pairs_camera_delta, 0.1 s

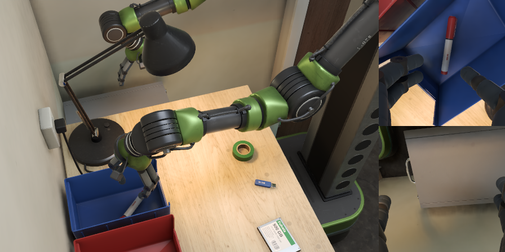R -160 -171 1541, 0 62 78, -96 23 -18, 126, tips 0 -75 146, 12 74 147, -12 74 147. L -136 143 1105, -8 71 70, -88 -38 30, 46, tips 0 32 145, 12 -31 147, -12 -31 146. Camera 1095, 0 -62 -78

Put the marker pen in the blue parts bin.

R: position x=+0 y=+0 z=+0 rotation rx=+0.0 ry=-0.1 rz=+0.1 | L: position x=+43 y=-38 z=-21 rotation rx=+0.1 ry=+0.2 rz=-0.3 grip=+2 thumb thumb_x=+0 thumb_y=+1 thumb_z=+0 index index_x=+0 index_y=+0 index_z=+0 middle middle_x=+0 middle_y=+0 middle_z=+0
